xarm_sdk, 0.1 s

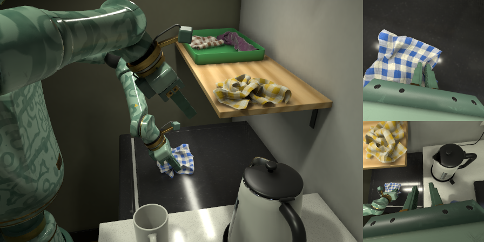R 473 -218 398, 56 8 -83, 13 -99 0, 28. L 506 83 17, 51 0 -86, -3 -100 -2, 9. Base. Camera 348 -768 679, 18 86 -48, 98 -21 -1
right.set_servo_cartesian([472.8, -218.4, 397.6, -179.7, -34.3, 7.5])
right.set_gripper_position(214)
left.set_servo_cartesian([506.1, 83.4, 17.3, -178.9, -30.9, -2.0])
left.set_gripper_position(67)
base.move(0.0, 0.0, 0.0)

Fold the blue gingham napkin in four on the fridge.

right.set_servo_cartesian([473.1, -218.3, 397.5, -179.7, -34.3, 7.5])
left.set_servo_cartesian([506.0, 84.2, 34.1, -179.8, -30.7, -2.1])
left.set_gripper_position(69)
base.move(0.2, 0.0, 0.0)
